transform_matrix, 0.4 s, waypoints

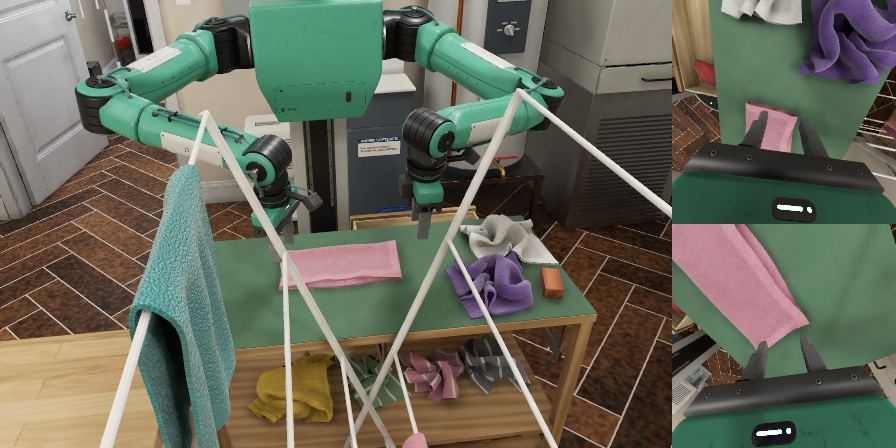R 588 -119 923, -12 5 -99, 88 -45 -13, 47. L 604 157 960, -15 0 -99, 99 -1 -15, 47. Base. Camera 1498 -81 1531, -85 7 -53, 10 99 -4
right matrix: 0.452 0.883 -0.125 0.588 0.892 -0.450 0.049 -0.119 -0.013 -0.133 -0.991 0.923; gripper: 0.047
left matrix: 0.015 0.989 -0.146 0.604 1.000 -0.015 0.000 0.157 -0.002 -0.146 -0.989 0.960; gripper: 0.047
base: 0.000 0.000 0.000

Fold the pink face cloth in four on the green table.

right matrix: 0.804 0.591 -0.060 0.569 0.594 -0.801 0.068 -0.119 -0.008 -0.090 -0.996 0.918; gripper: 0.043
left matrix: 0.016 0.996 -0.082 0.600 1.000 -0.016 -0.002 0.220 -0.003 -0.082 -0.997 0.970; gripper: 0.044
